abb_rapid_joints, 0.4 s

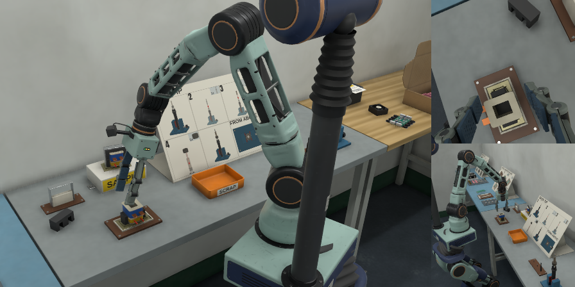R joints -20 19 -22 119 39 41 -94, 475 92 910, 14 30 -94, 90 -43 -1, 66. Torso joints 303. Camera -348 885 1675, 49 -73 -48, -82 -57 3
MoveAbsJ [-20.0,19.5,-21.6,119.1,38.8,41.2,-93.9], vmax, fine, tool0;
g_MoveTo 65.5;
Set_torso [303.1];

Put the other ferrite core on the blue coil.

MoveAbsJ [-34.1,25.2,-27.9,113.0,40.7,33.4,-61.1], vmax, fine, tool0;
g_MoveTo 86.5;
